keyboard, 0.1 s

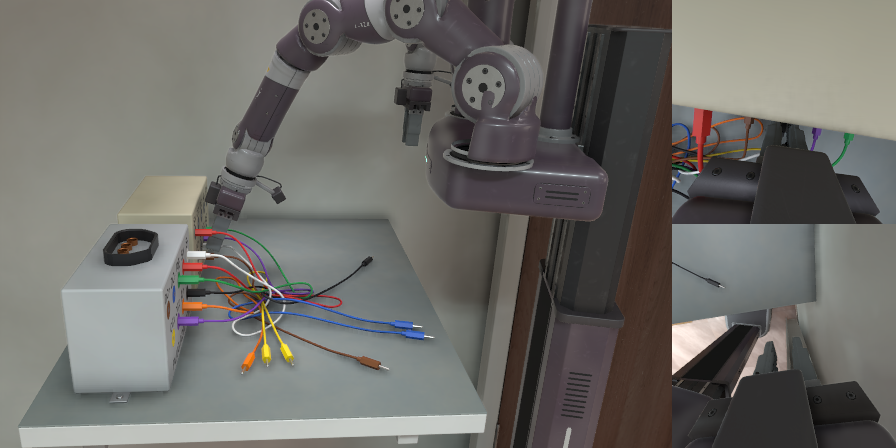R 183 291 1386, -5 100 -1, -12 1 99, 25. L -225 457 1122, -34 94 -4, -9 1 100, 12. Base. Camera 524, 1 34 94, 100 -4 0

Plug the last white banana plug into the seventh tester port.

L> x12
